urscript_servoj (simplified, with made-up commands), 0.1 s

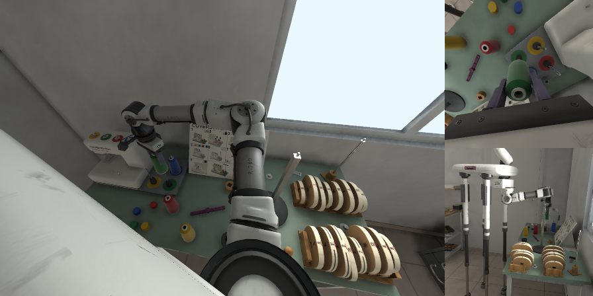R joints -17 103 -96 94 -77 83 -66, 471 486 985, -1 0 -100, 7 100 0, 46. Torso joints 686. Base. Head 29 46. Camera 241 39 1479, 61 33 -72, 48 -88 0
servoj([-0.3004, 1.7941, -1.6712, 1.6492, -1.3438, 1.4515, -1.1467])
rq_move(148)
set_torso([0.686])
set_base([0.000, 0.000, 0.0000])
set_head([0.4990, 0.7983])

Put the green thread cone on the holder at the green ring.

servoj([-0.3020, 1.7789, -1.6874, 1.6545, -1.3600, 1.4356, -1.1414])
rq_move(165)
set_base([0.000, 0.000, 0.0001])
